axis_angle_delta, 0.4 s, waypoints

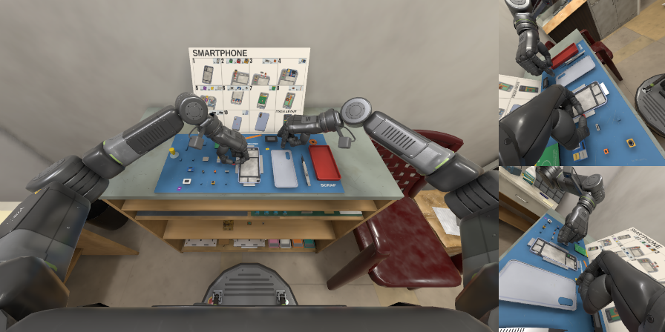R 505 -119 66, 9 33 -94, 24 91 34, 0, tips 21 45 80, 17 48 125, 6 44 75, -10 40 66, -23 39 60. L 447 48 39, -7 5 -100, -8 99 6, 0, tips 18 -35 107, 19 -54 108, 7 -44 66, -10 -42 58, -22 -41 53. Base. Head 0 50. Camera 89 0 494, 61 0 -79, 0 -100 0

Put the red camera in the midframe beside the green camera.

right position: 0.0 -0.1 0.0; thumb: 0.0 0.0 0.0; index: 0.0 0.0 0.1; middle: 0.0 -0.1 0.1; ring: 0.0 0.0 0.0; little: 0.0 0.0 0.0
left position: 6.8 -2.8 -0.8; rotation: 0.78 0.62 -0.01 6.5; gripper: 0.0; thumb: 0.0 -0.4 -0.2; index: 0.1 0.4 -0.2; middle: 0.0 0.0 0.0; ring: 0.0 0.1 0.0; little: 0.0 0.0 0.1
base: 0.0 0.0 0.0
head: -0.1 -0.1
